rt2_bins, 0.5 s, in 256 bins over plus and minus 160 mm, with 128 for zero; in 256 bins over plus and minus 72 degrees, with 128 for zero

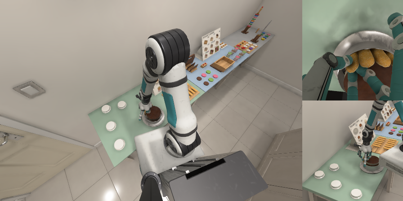R 407 87 98, 3 4 -100, -46 -89 -5, 10, tips 0 -14 147, 90 -29 145, 7 10 146, -7 10 146, -90 -29 145. Base. Camera 8 166 888, 51 -17 -84, -31 -95 0

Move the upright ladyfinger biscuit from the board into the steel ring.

0 128 128 128 128 128 128 224 128 121 130 128 128 128 131 134 129 125 134 129 128 128 128 128 128 128
